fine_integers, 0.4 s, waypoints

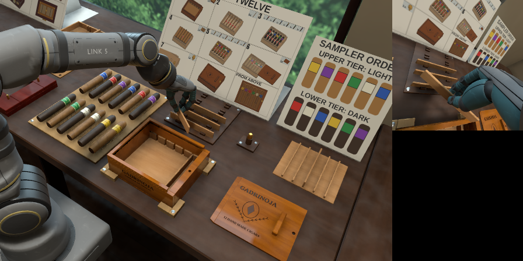R 452 -91 97, -1 3 -100, 80 -60 -3, 0, tips 13 33 104, 20 44 106, 6 45 105. Base. Camera -89 -425 656, 63 33 -71, 53 -85 8
45161,-9135,9728,-27798,-13850,-93,0,1268,3262,10403,2021,4435,10580,597,4482,10516,0,0,0

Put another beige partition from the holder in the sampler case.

34359,-8197,8903,-29553,-8006,322,0,1376,4334,10029,1842,3794,10309,515,3903,10239,3,-2,0
